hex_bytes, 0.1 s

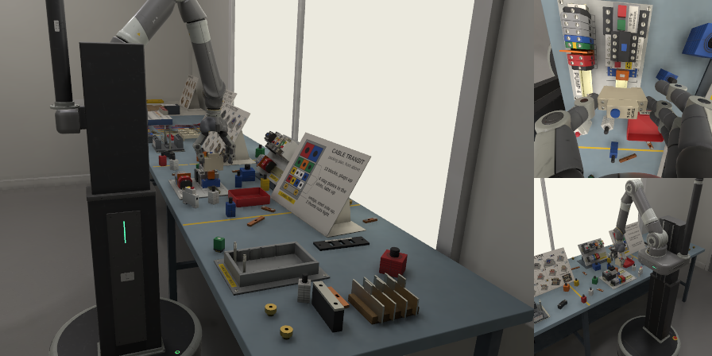R -206 465 1811, 0 100 0, 92 0 38, 72, tips 0 -50 176, 30 62 179, 0 46 178, -30 63 179. Base. Camera 608, 1 29 96, 100 -3 0

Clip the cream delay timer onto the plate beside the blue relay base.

8008008008008008009F3800800800800800800800800800800800800800800800
